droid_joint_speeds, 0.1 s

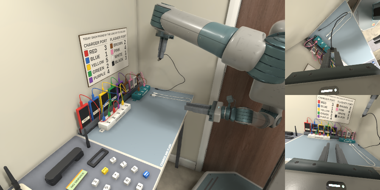R joints -4 5 -78 123 -73 -67 -123, 372 132 113, 96 28 -10, 28 -96 1, 26. L joints 105 2 -97 64 -81 98 -41, 694 -10 306, 5 18 -98, -98 20 -1, 14. Torso joints 727. Base. Camera 7 814 569, 64 -61 -46, -69 -72 -1

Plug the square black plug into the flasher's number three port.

[0.00, 0.00, 0.00, 0.00, 0.00, 0.00, 0.00, 0.80, 0.28, 0.35, 0.32, 0.41, 0.37, -0.13, 1.43, 1.00, 0.000, 0.000, 0.000, 0.00]
